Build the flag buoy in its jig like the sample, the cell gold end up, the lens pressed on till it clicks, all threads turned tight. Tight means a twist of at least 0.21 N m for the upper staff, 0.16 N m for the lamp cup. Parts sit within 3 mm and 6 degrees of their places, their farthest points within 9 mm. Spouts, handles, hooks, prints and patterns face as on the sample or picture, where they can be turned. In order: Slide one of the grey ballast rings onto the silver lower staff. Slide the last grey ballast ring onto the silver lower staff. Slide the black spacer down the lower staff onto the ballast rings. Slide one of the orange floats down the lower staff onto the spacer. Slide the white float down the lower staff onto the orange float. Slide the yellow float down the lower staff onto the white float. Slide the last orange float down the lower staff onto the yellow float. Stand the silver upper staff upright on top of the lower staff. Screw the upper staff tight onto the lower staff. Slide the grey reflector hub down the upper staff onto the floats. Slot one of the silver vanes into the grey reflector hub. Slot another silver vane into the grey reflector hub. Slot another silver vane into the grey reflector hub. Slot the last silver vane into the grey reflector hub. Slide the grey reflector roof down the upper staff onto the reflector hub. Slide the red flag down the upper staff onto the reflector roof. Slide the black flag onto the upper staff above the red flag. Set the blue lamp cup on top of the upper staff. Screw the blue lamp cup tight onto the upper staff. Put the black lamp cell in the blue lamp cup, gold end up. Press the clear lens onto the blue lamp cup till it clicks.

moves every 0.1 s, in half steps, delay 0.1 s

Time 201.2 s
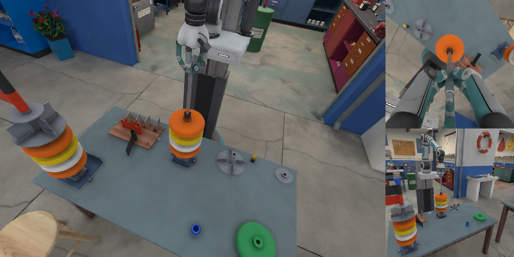C548 R505580397500600501422500563010t500487645i512496646m508510645r493511646l487496646e521470485

R500496504498608501500
R497496503498606501500t500513493i483507489m489487489r509483488l519503488
R499496503500576500500t500506497i492503495m495494496r504492495l509502495
R499496503500536500500t500500499i500501500m500500501r501500500l500501500
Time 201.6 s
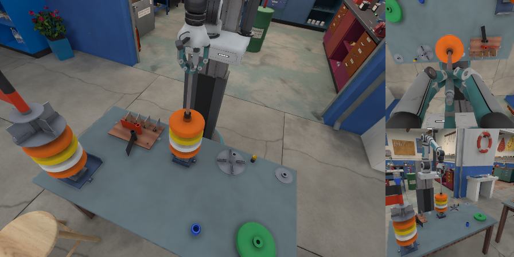C548 R505580397500600500487500599010t500487646i512496646m508510646r492511646l487496646e521470486

Rt500499500i501500500m500501500r500501500l499500500
hold
Rt500499500i500500499m500500499r499500499l500499499
Rt500498499i501500499m501501499r499501499l499499499
Rt500496499i504499499m502503499r497503499l496498499
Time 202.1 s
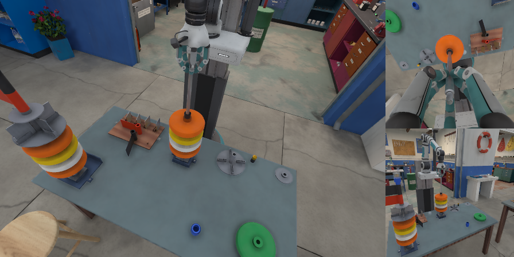C548 R505580397500600500496500600015t500484646i514495646m509512646r491513646l485495646e521470485

hold
R497498503500490500500t500498501r498502501l497499501
R497498503500452500500t500499501i503499501m501502501r499502501
R499498503500414500500t500499501m501502501r499501501l499500501
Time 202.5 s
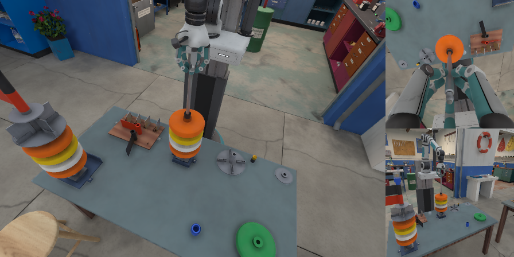C548 R505580397500600500489500599022t500481646i518494645m511515645r489516646l481494646e521470486

R499500503500396500500t500499500m501502501
R499500503499392498500
R497498503501392497500t500499500r499501500l499500500
R497498503500392500500
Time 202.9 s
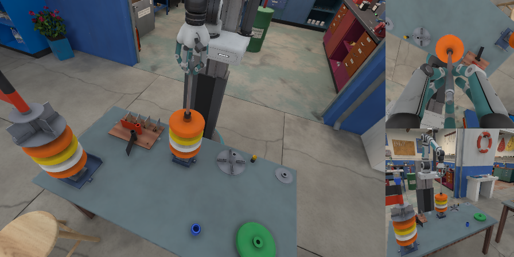C548 R505580397500600501418500557025t500480646i519494646m512516646r488517646l481494646e521470485

R499498503500392500500
R499498503500392500500
R499498503500392500500
R499500503500392500500
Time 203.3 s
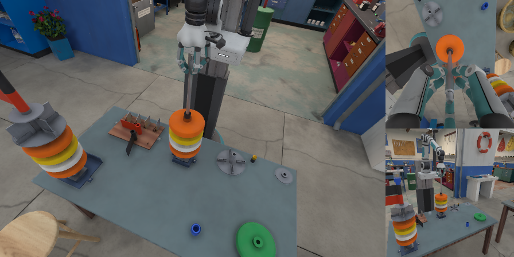C548 R505580397500600501400500491025t500479646i519494646m512516646r488517646l480494646e521470485

R499500503500392500500
R497498503500392500500
R497498503500392500500
R497498503500392500500
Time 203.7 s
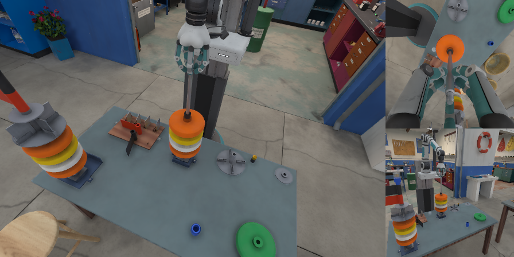C548 R505580397499600500444500417026t500479646i519494646m512516646r488517646l480494646e521470486

R498498501500392500500
R498498501500392500500
R499498503500392500500
R499498503500392500500
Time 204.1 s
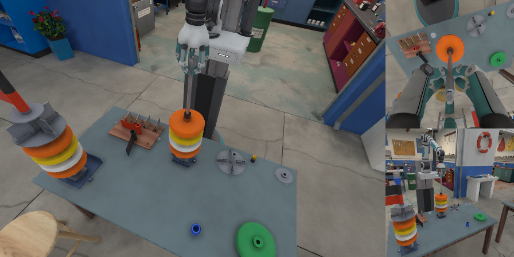C548 R505580397499600500511500401026t500479646i519494646m512516646r488517646l480494646e521470486

R499498503500392500500
R497500503500392500500
R497500503500392500500
R499498503500392500500
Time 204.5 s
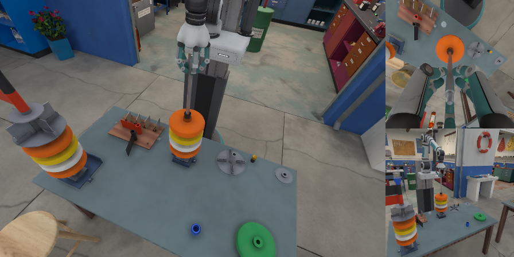C548 R505580397500600499578500438026t500479646i519494646m512516646r488517646l480494646e521470486

R499498503500392500500
R499498503500392500500
R499498503500394500500
R499498503500394500500
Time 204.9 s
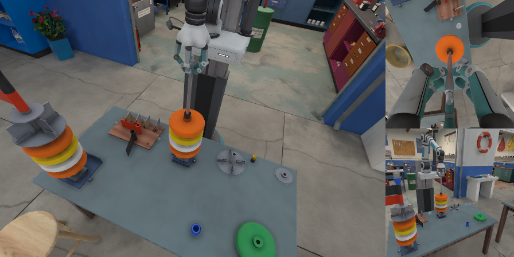C548 R505580397500600500599500512026t500479646i519494646m512516646r488517646l480494646e521470486

R497498503500392500500
R497498503500392500500t500504500i497501500m498497500r502497500l503501500
R499500503500394500500t500507500i494502500m496494500r504494500l507502500
R499500503500424500500t500505500i494502500m497496500r506492500l509503500
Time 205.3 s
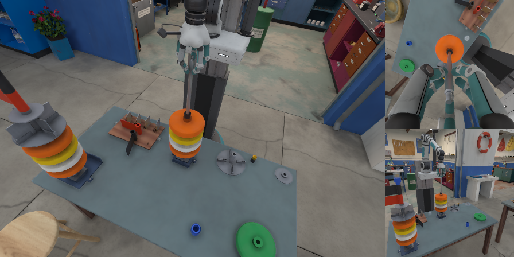C548 R505580397500600500554500584020t500483646i517495646m510514647r489515647l482494646e521470486

R498498501500466500500t500504500i496501500m497496500r503496500l505501500
Rt500499500i496501500m497496500r503496500l501500500
Rt500504498i494502497m496495497r504494496l506502496
Rt500509494i487504492m492489491r508488491l514505491
R497500503499530498500t500512494i485505490m491488490r510487489l516506490
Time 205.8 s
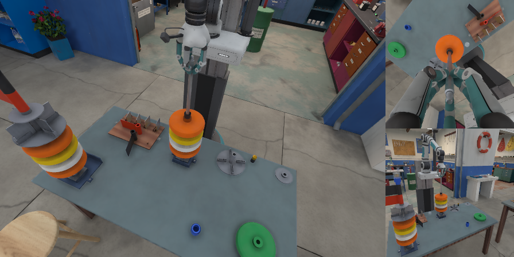C548 R505580397500600500541500591013t500485646i514496647m508511647r492511647l486495647e521470485

R497498503498574501500t500510494
R499496503498600501500r508487491l515504491
R499496503500606500500t500510495m490488491r508486490l516504491
R497496503500608500500t500512493i483506488m488486488r510483487l519504488
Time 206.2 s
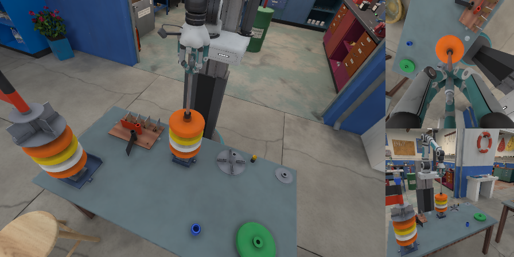C548 R505580397500600499576500565011t500486645i513495646m508510646r493511646l487497646e521470486

R497498503500608500500t500514492i481507486m487484486r511481486l521505486
R499496503500608500500
R497496503500608500500
R497496503500608500500m487485487
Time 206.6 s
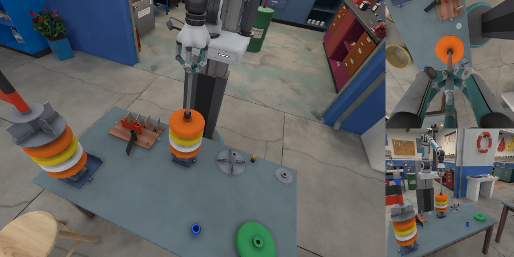C548 R505580397500600500600500492010t500487646i512495645m508510646r493511646l487497646e521470486

R497496503498608501500
R499496503498608501500
R499496503500608500500
R497496503500608500500
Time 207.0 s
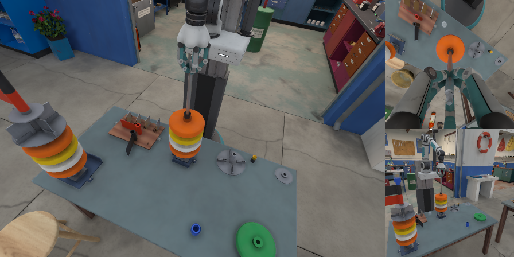C548 R505580397499600500557500418010t500487646i512495645m508510646r493511646l487497646e521470486

R497496503500608500500
R499496503500608500500i481508487m486485487r510481486l521504487
R499496503500610500500
R497496503500608500500
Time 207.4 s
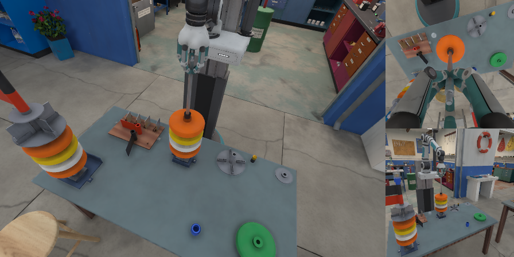C548 R505580397499600501491501400010t500487646i512495645m508510646r493511646l487496646e521470485

R498496505498608501500
R500496504498608501500
R499496503500608500500
R497496503500608500500
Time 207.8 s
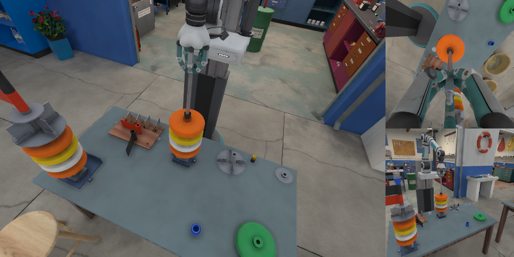C548 R505580397499600501423500437010t500487646i512496645m508510646r493511646l487496646e521470485

R497496503498608501500
R500496504498608501500
R499496503500608500500
R497496503500608500500
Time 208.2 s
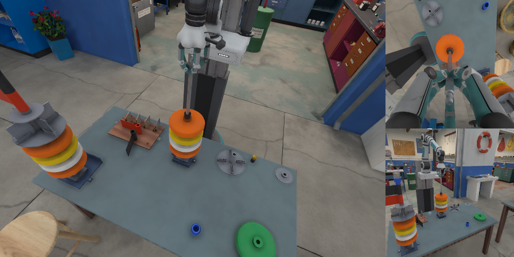C548 R505580397500600501401500510010t500487646i512496645m508510646r493511646l487496646e521470485

R497496503498608501500
R499496503498608501500
R499496503500608500500
R497496503500608500500r510481486l521503486
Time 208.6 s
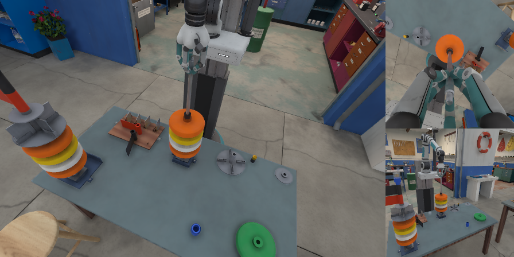C548 R505580397500600501445500584010t500487646i512496645m508510646r493511646l487496646e521470485

R497496503498592501500t500508495i488505492m491491492r506488492l513502492
R499496503498552501500t500501499i498501499m498498499r501498499l502501499
Rt500499500i501500500m501500500r500501500l499500500
R499498503500502500500m500501500
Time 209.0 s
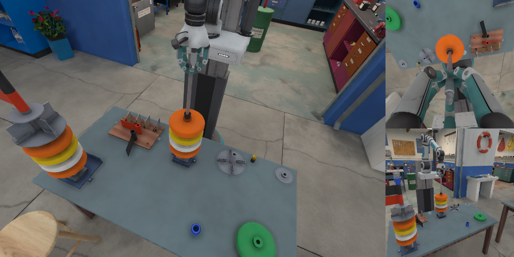C548 R505580397500600500494500600011t500486646i513495646m508511646r492511646l487496646e521470485

R497498503t500500499i500500499m500501499r500500499
Rt500499499i501500499r499500499l500500499
Rt500496500i504499500m502503500r497503500l497498500
R499498503t500495500i504499500m502503500l496498499
Rt500498500
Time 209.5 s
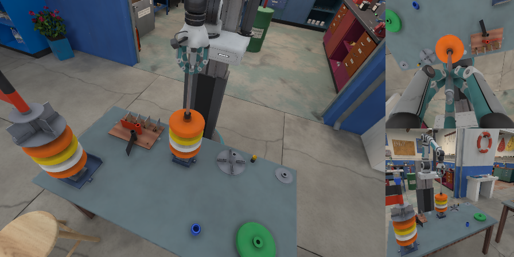C548 R505580397500600500495500600018t500482646i516494646m510513646r490514646l484495646e521470485

R499498503500472500500t500499500m502502500r498502500l497499500
R499498503500430500500t500499501i502500501m501502501
R499498503500402500500m501502501
R497500503500394500500l499500501
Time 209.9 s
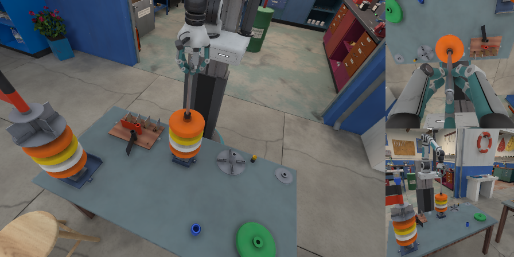C548 R505580397500600500472500596023t500480646i518494646m512515646r488516646l481494646e521470485

R497500503500392500500
R499498503500392500500
R499498503500392500500
R499498503500392500500
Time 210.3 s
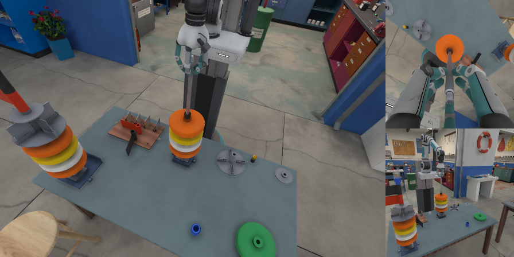C548 R505580397500600500412500548025t500479646i519494646m512516646r488516646l480494647e521470485

R497498503500392500500
R497498503500392500500
R499498503500394500500
R498498501500394500500
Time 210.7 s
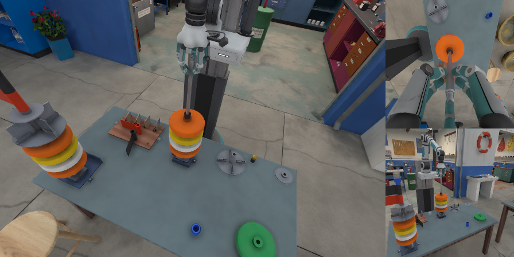C548 R505580397499600500407499462025t500479646i519494646m512516646r488516646l480494647e521470486

R498500501500392500500
R497500503500392500500
R497498503500392500500
R499498503500392500500
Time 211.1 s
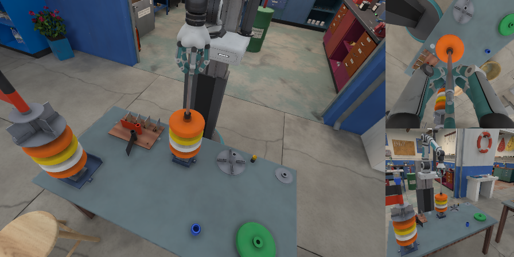C548 R505580397499600500453499412025t500479646i519494646m512516646r488516646l480494647e521470486

R499498503500392500500
R499498503500392500500
R499498503500392500500
R499498503500392500500
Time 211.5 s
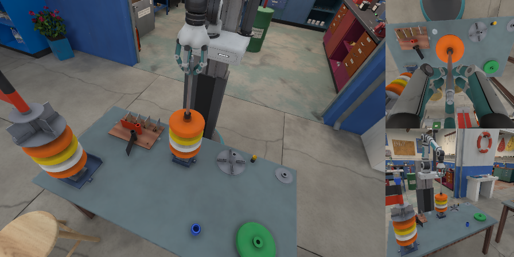C548 R505580397500600499530499404025t500479646i519494646m512516646r488516646l480494647e521470486

R497500503500392500500
R497500503500394500500
R499498503500394500500
R499498503500392500500
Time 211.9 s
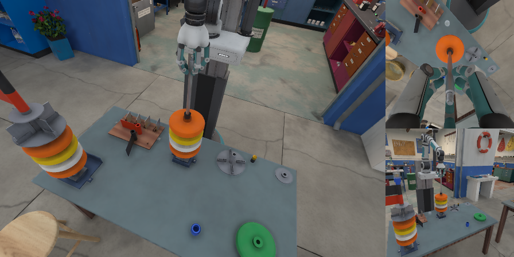C548 R505580397500600499593500462025t500479646i519494646m512516646r488516646l480494647e521470486

R499498503500392500500
R499498503500392500500
R498498501498392501500
R496498502498392501500t500502500i498500500m498498500r501498500l503501500
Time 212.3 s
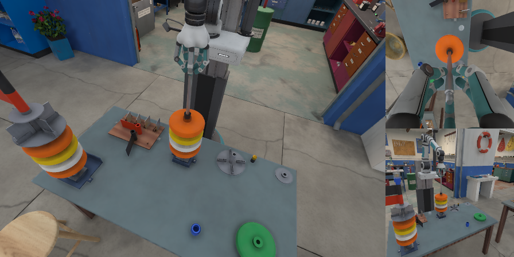C548 R505580397501600500595499530025t500479646i519494646m512516646r488516646l480494647e521470486

R497498503500392500500t500506500i496501500m497496500r503496500l505501500
R499498503500406500500t500505500i496501500l505501500
R499500503500444500500t500505500i495501500m497496500r503496500l505502500
Rt500505500i495501500m497496500r503496500l505502500
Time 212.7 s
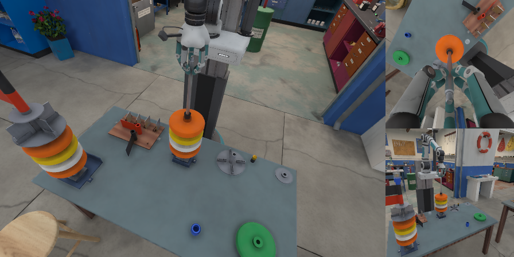C548 R505580397500600500544500590016t500484647i516495647m510513647r490513646l484495647e521470485

Rt500502500i495502500m497496500r503496500l505502500
Rt500504497i495502496m496495496r504495496l507502496
R499500503500514500500t500510493i487505491m491488490r509488490l515505490
R499500503500554500500t500516490i480507485m487482484r513482485l522507484
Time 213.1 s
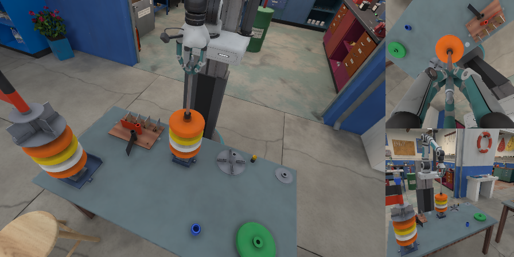C548 R505580397500600500541500591013t500486647i513495647m508511647r491512647l486496648e521470485

R497498503500590500500t500511493i485505490m490487489r509487490l516505489
R497496503498604501500t500510495i487505492m490489491r507488492l514504491
R497496503498608501500t500512493i484507490m488486489r509485489l517504489
R497496503499608498500t500514492i482508488m486484487r510483487l520504487
